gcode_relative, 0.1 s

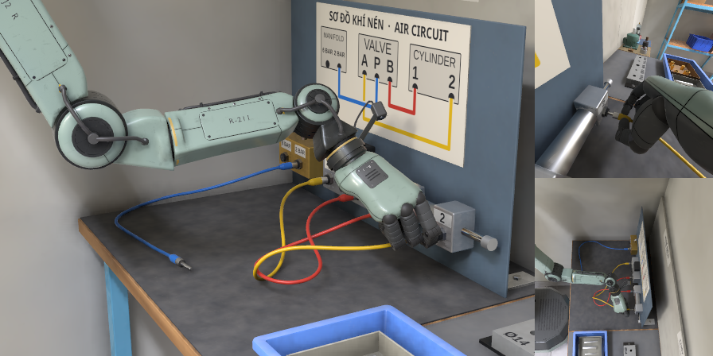R 698 -215 73, 44 -2 -90, -4 -100 0, 0, tips 21 42 128, 26 68 131, 8 54 77, -13 51 68. Base. Camera -61 -1203 556, 43 85 -29, 89 -46 -2

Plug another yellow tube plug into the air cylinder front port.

G91 G1 X2.2 Y1.1 Z0.7 A0.0 B0.0 C0.0 S0.5
M100 (thumb) 0.9 2.1 -1.1
M100 (index) 0.4 -3.0 -1.9
